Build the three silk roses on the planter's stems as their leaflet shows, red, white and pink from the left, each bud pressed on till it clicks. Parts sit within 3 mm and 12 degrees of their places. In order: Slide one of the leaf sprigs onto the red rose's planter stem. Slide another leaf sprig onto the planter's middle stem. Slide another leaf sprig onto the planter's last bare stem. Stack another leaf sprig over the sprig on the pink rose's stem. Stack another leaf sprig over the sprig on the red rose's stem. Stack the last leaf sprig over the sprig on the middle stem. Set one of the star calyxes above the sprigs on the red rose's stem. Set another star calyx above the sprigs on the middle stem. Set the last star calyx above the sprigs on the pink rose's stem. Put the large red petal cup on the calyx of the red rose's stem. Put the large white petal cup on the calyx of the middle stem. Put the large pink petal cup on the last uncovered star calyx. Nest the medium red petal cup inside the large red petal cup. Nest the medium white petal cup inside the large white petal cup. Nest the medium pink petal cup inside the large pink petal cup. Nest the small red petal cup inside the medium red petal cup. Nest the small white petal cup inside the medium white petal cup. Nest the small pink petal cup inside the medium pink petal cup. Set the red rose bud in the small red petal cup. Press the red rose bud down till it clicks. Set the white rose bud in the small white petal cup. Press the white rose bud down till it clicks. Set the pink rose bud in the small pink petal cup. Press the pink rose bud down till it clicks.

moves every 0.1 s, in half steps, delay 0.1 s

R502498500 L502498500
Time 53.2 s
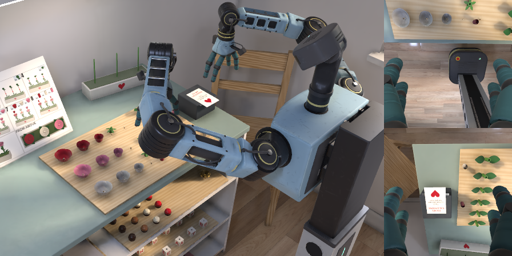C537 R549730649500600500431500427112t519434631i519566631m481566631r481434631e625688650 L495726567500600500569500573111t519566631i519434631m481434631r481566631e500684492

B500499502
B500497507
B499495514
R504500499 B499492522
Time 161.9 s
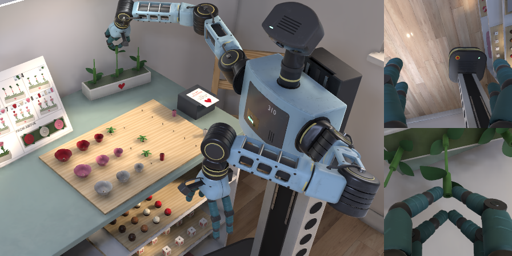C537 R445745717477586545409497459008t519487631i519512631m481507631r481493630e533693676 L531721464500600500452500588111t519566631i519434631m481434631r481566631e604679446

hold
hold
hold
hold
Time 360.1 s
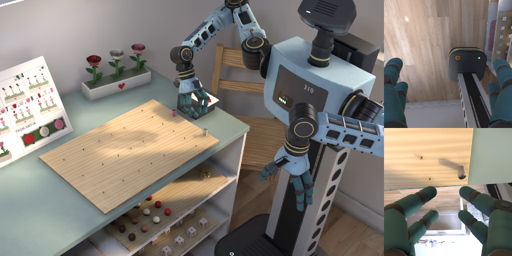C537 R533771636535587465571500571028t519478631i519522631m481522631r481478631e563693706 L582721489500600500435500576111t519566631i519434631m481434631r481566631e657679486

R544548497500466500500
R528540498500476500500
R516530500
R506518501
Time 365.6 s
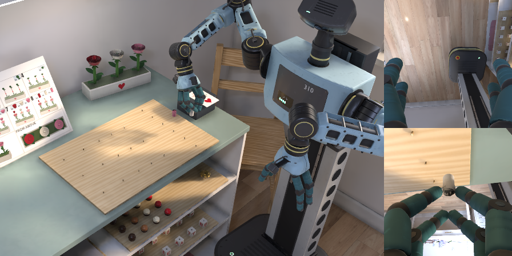C537 R525766639528587459582500557015t519486631i519517631m481507631r481493631e566693706 L582721489500600500435500576111t519566631i519434631m481434631r481566631e657679486

R420456534500550500500e510502502
R420456536500550500500e509504503
R421458540498548502500
R422458544500548502500
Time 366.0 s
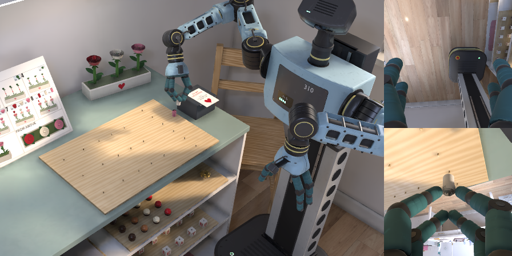C537 R511759645516587452595500531015t519486631i519517631m481507631r481493631e568693706 L582721489500600500435500576111t519566631i519434631m481434631r481566631e657679486

R424460548500550502500
R425462550500550502500
R427462553500550502500
R427464555500550502500e496496499
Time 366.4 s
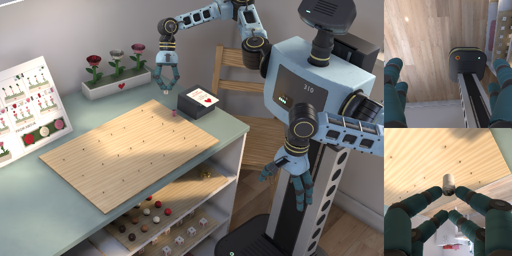C537 R496752654500587450600501500015t519486631i519517631m481507631r481493631e568691706 L582721489500600500435500576111t519566631i519434631m481434631r481566631e657679486

R430464559500550502500e494498499
R432466561500550502500
R433468565500548502500
R435470568500548500500
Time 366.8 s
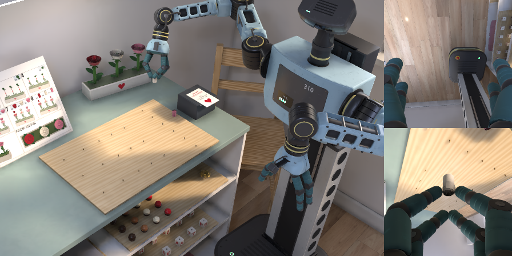C537 R484746665485587452596501472015t519486631i519517631m481507631r481493631e567690706 L582721489500600500435500576111t519566631i519434631m481434631r481566631e657679486

R438472570500550502500
R438474572502550502500
R438476574502550502500e481494495
R441476576502550502500
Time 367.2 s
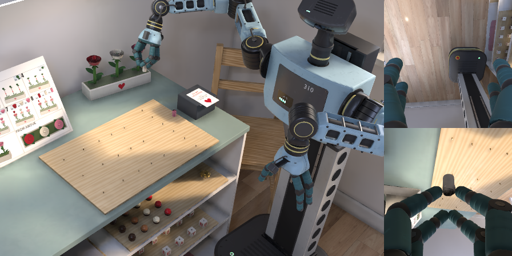C537 R473742677473587458584501446015t519486631i519517631m481507631r481493631e565689705 L582721489500600500435500576111t519566631i519434631m481434631r481566631e657679486

R441478576500550502500
R441482578500550502500
R441486578502550502500
R441488578502550502500
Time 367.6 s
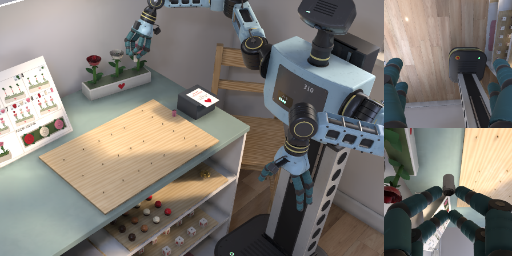C537 R464739688463587466568501427015t519486631i519517631m481507631r481493631e562688704 L582721489500600500435500576111t519566631i519434631m481434631r481566631e657679486

R439492578502550502500
R439494576502550502500
R436500574502550502500e449510483
R438508570502548502500
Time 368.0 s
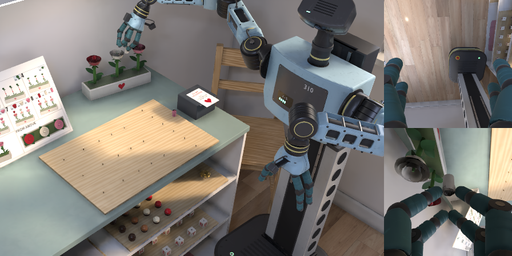C537 R453738702455587478545501411015t519486631i519517631m481507631r481493631e555687702 L582721489500600500435500576111t519566631i519434631m481434631r481566631e657679486

R446516561502542502500
R456522547502534502500
R472520530502522502500
R486518516502512502500
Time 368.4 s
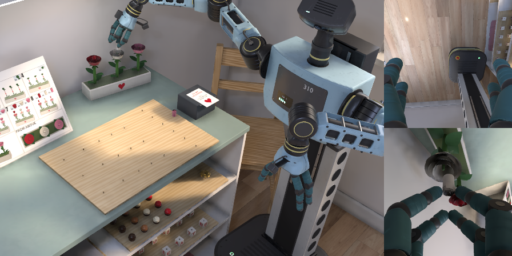C537 R444740712451587489524501403015t519486631i519517631m481507631r481493631e546690699 L582721489500600500435500576111t519566631i519434631m481434631r481566631e657679486

hold
hold
hold
hold
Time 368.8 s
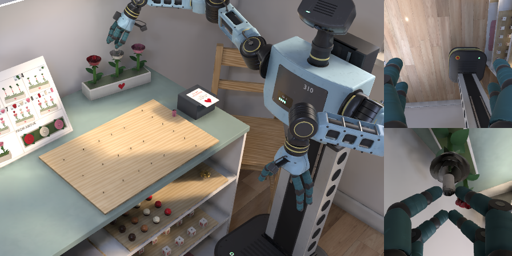C537 R443743713451587492520502402015t519486631i519517631m481507631r481493631e544691698 L582721489500600500435500576111t519566631i519434631m481434631r481566631e657679486

hold
hold
R504498499
hold
hold
R504496499
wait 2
R504498499
hold
R504502499
R504506499498500500500
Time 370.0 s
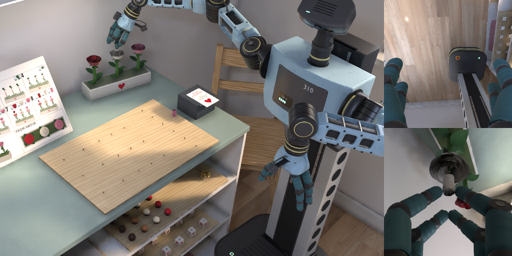C537 R443743713451587492521502402015t519486631i519517631m481507631r481493631e544691699 L582721489500600500435500576111t519566631i519434631m481434631r481566631e657679486

R504512499
R502514500
R502516500498500500500
R502514500
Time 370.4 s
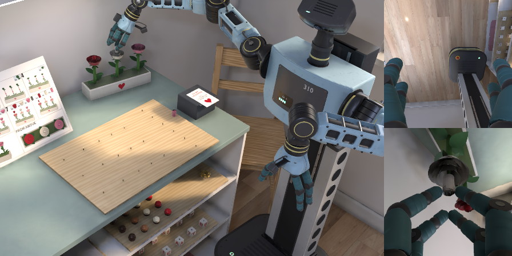C537 R443745713451587491521501402015t519486631i519517631m481507631r481493631e544691699 L582721489500600500435500576111t519566631i519434631m481434631r481566631e657679486

R504512499
R504508499
hold
hold
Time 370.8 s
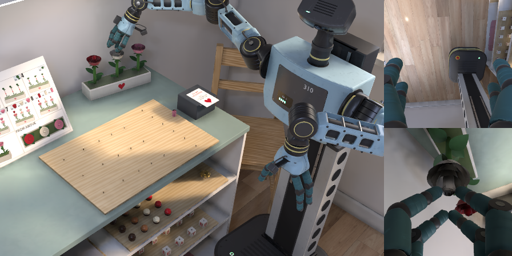C537 R443747713451586490521501402015t519486631i519517631m481507631r481493631e544692699 L582721489500600500435500576111t519566631i519434631m481434631r481566631e657679486

hold
Rt500501500
Ri500499500m500499500r500501500
Rt500499500i500501500m500501500r500499500
Rt500497500i500503500m500503500r500497500
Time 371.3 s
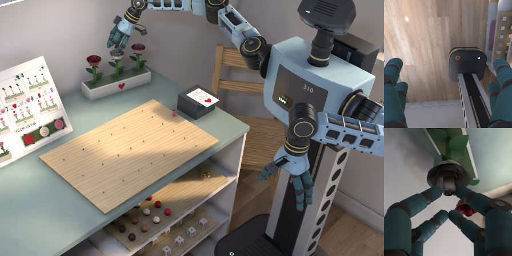C537 R443747713451586490521501402016t519485631i519517631m481508631r481493631e544692699 L582721489500600500435500576111t519566631i519434631m481434631r481566631e657679486

Rt500495500i500505500m500506500r500494500
Rt500494500i500506500m500512500r500487500
Rt500497500i500501500r500489500
hold
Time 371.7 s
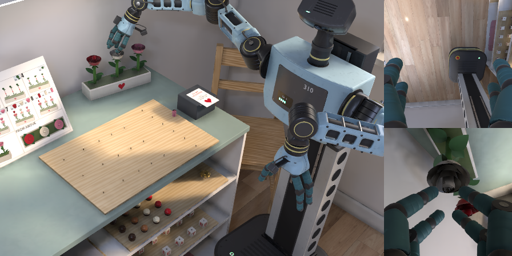C537 R443747713451586490521501402026t519480631i519522632m481516631r481485631e544692699 L582721489500600500435500576111t519566631i519434631m481434631r481566631e657679486

hold
hold
R502490502
R503484504
R502478512
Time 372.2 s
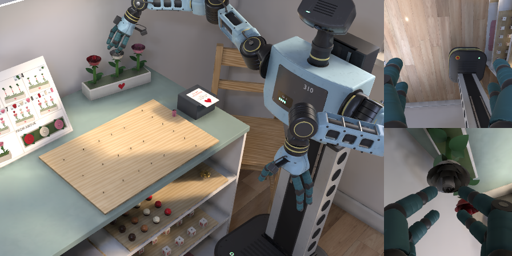C537 R443746713451586490521501402025t519479631i519521631m481520631r481480631e544692699 L582721489500600500435500576111t519566631i519434631m481434631r481566631e657679486

R499478518
R498484525498500498500
R497490523
R498494516
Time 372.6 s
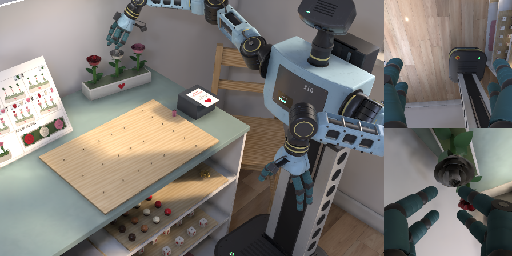C537 R442744716451587490521500402025t519479631i519521631m481520631r481480631e542693697 L582721489500600500435500576111t519566631i519434631m481434631r481566631e657679486

R501496508
hold
hold
hold
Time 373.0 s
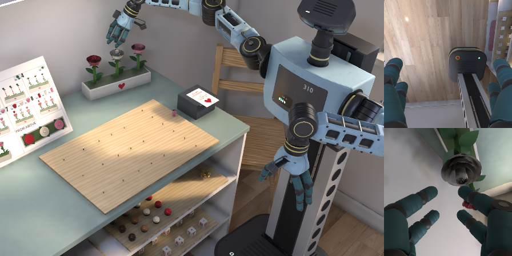C537 R442743718452587489521500402025t519479631i519521631m481520631r481480631e541693697 L582721489500600500435500576111t519566631i519434631m481434631r481566631e657679486

hold
R502502502
R500506502
R500510502500500502500
R500512500
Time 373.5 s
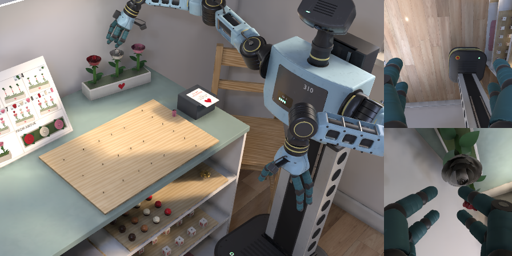C537 R442744718451587489521500402025t519479631i519521631m481520631r481480631e541693697 L582721489500600500435500576111t519566631i519434631m481434631r481566631e657679486

R500514500
R500514500
R498518502
R496522503
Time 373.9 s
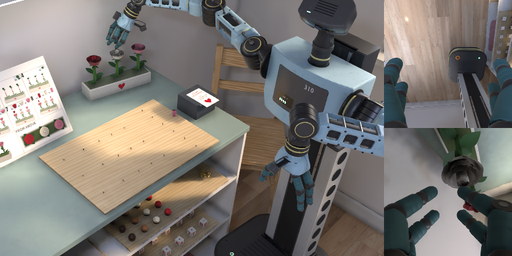C537 R442745718451586489520500402024t519479631i519519631m481520631r481480631e540694697 L582721488500600500435500576111t519566631i519434631m481434631r481566631e657679486

R495522505502500500500i500502501
R495522505i500503501
R495522507i500503502
R495522507i500504503
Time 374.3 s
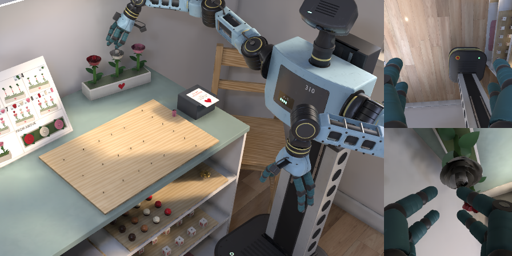C537 R442746717451586489520499402023t519479631i519518629m481520631r481480631e539695696 L583721488500600500435500576111t519566631i519434631m481434631r481566631e657679486

hold
Ri500505504
R497516507
R497512507i500506504
R499502504
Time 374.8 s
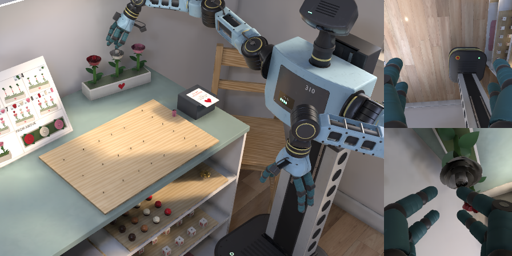C537 R442745718451586489520499402023t519479631i519518630m481520631r481480631e539695696 L582721488500600500435500576111t519566631i519434631m481434631r481566631e657679486

R503492504i500506504
R502488502i500506503
R504486501
R504486499
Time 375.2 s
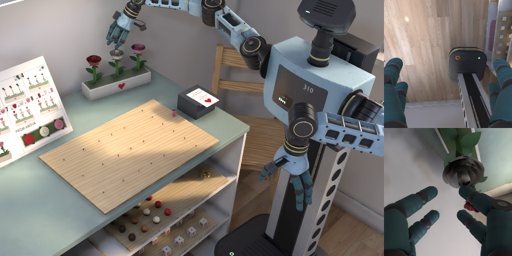C537 R442745718451587490520500402027t519479631i519523633m481520631r481480631e541694697 L581721489500600500435500576111t519566631i519434631m481434631r481566631e657679486

Ri500498499
Ri500497498
Ri500496498
R502498500
Ri500499499
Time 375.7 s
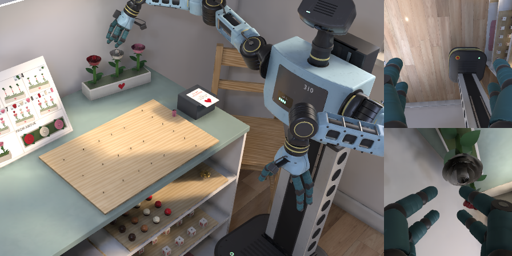C537 R442743718451587490520500402026t519479631i519521632m481520631r481480631e541693697 L582721489500600500435500576111t519566631i519434631m481434631r481566631e657679486

R504498497t500489500i500511499m500512500r500488500
R506498497t500482500i500518500m500519500r500481500
R505500495
R505502491i500510500
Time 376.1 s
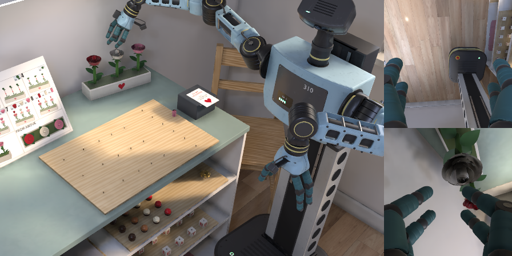C537 R442743718451586490520500402050t519466631i519532631m481533631r481467631e542693697 L582721489500600500435500576111t519566631i519434631m481434631r481566631e657679486

R504504489
R506504487
R506504489
R506504487
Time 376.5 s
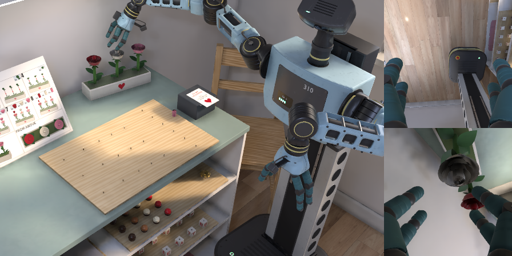C537 R442744716451586490520500402061t519462631i519538631m481539631r481461631e543692698 L582721489500600500435500576111t519566631i519434631m481434631r481566631e657679486

R506504489
R506504487
R504504489
R504508489
